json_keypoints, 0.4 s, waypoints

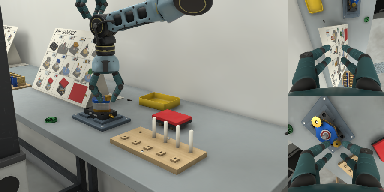R 245 -44 973, -1 1 -100, 77 -63 -1, 28, tips 19 -21 131, 19 23 131, -19 20 131, -19 -19 131. L 373 191 1213, 0 0 -100, -99 10 0, 26, tips 19 21 131, 19 -21 131, -19 -21 131, -19 21 131. Base. Camera -324 -785 1258, 67 68 -29, 71 -71 -1
{"right": {"points": [245.8, -44.4, 1092.9, 226.0, -28.5, 973.2, 263.0, -58.8, 972.6], "thumb": [18.5, -21.3, 130.9], "index": [18.6, 22.8, 130.8], "middle": [-18.6, 19.7, 131.4], "ring": [-18.6, -19.4, 131.2]}, "left": {"points": [372.3, 190.7, 1333.0, 349.4, 193.1, 1213.0, 395.6, 188.3, 1213.1], "thumb": [18.7, 21.2, 130.9], "index": [18.6, -21.4, 131.0], "middle": [-18.6, -20.7, 131.2], "ring": [-18.6, 21.1, 130.8]}, "base": [0.0, 0.0, 0.000]}

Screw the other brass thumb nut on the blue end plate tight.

{"right": {"points": [260.7, -48.1, 1092.8, 236.5, -51.3, 973.1, 282.0, -46.0, 972.5], "thumb": [18.5, -21.1, 130.9], "index": [18.6, 20.6, 131.4], "middle": [-18.6, 21.3, 131.4], "ring": [-18.6, -20.4, 131.2]}, "left": {"points": [372.6, 190.7, 1333.0, 349.7, 193.2, 1213.1, 395.6, 188.4, 1213.0], "thumb": [18.5, 20.5, 131.2], "index": [18.6, -21.5, 131.0], "middle": [-18.6, -20.4, 131.1], "ring": [-18.6, 20.5, 130.8]}, "base": [0.1, -0.1, 0.000]}
